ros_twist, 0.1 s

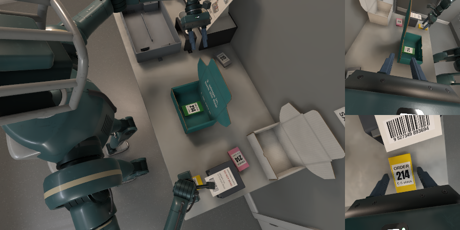R 355 -327 822, 28 -1 -96, -1 -100 1, 75. L 566 188 1031, -3 -81 -58, -100 3 2, 44. Base. Camera 224 -282 1682, 18 30 -94, 94 -34 7

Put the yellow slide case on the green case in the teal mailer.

right_twist: {linear: {x: -0.003, y: 0.001, z: -0.009}, angular: {x: 0.00, y: 0.00, z: 0.00}}
right_gripper: {position: 0.075}
left_twist: {linear: {x: 0.000, y: 0.000, z: 0.000}, angular: {x: 0.00, y: 0.00, z: 0.00}}
left_gripper: {position: 0.044}
cmd_vel: {linear: {x: 0.000, y: 0.000}, angular: {z: 0.00}}
